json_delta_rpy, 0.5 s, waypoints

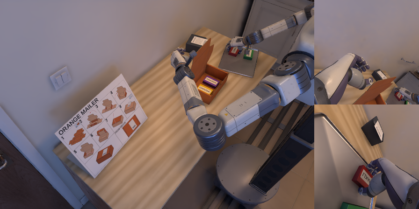R 492 -391 21, 9 -36 -93, 97 23 1, 55, tips 15 10 125, 21 80 126, 4 80 126, -13 79 122, -27 74 109. L 544 146 312, 5 -92 -39, -99 1 -13, 29, tips 15 -25 125, 21 -69 125, 4 -69 125, -13 -70 122, -27 -72 109. Base. Camera 52 971 1103, 40 -48 -78, -77 -64 0

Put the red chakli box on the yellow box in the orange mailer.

{"right": {"position": {"x": -2.2, "y": 3.7, "z": 31.7}, "rotation": {"roll": -0.4, "pitch": 0.8, "yaw": 1.5}, "grip": 0.38, "thumb": {"thumb_x": 0.1, "thumb_y": 13.4, "thumb_z": -0.9}, "index": {"index_x": 0.3, "index_y": -5.8, "index_z": -1.3}, "middle": {"middle_x": 0.0, "middle_y": -3.8, "middle_z": -1.0}, "ring": {"ring_x": 1.0, "ring_y": -2.2, "ring_z": 0.0}, "little": {"little_x": 0.0, "little_y": 3.0, "little_z": 0.0}}, "left": {"position": {"x": 0.3, "y": -0.4, "z": 0.1}, "thumb": {"thumb_x": 0.1, "thumb_y": 0.3, "thumb_z": 0.0}, "index": {"index_x": 0.0, "index_y": -0.2, "index_z": 0.0}, "middle": {"middle_x": 0.5, "middle_y": 0.7, "middle_z": 0.1}, "little": {"little_x": 0.0, "little_y": 0.1, "little_z": -0.1}}, "base": {"forward": 0.0, "left": 0.1, "turn_left": 0.0}}
